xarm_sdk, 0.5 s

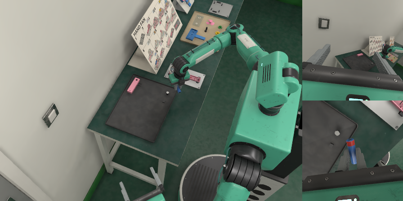R 477 -276 111, -1 -1 -100, -74 -67 1, 17. L 417 417 475, 73 -69 -7, -67 -73 13, 110. Base. Camera 252 718 1526, 20 -50 -84, -92 -38 1
right.set_servo_cartesian([477.1, -275.7, 111.1, 179.4, -0.1, -47.9])
right.set_gripper_position(129)
left.set_servo_cartesian([417.2, 417.4, 475.3, 119.2, -81.7, 17.7])
left.set_gripper_position(850)
base.move(0.0, 0.0, 0.0)

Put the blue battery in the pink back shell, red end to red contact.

right.set_servo_cartesian([456.2, -358.0, 110.4, 179.4, 0.0, -25.7])
right.set_gripper_position(2)
left.set_servo_cartesian([417.1, 417.4, 475.4, 119.3, -81.7, 17.6])
base.move(0.1, 0.0, 0.0)
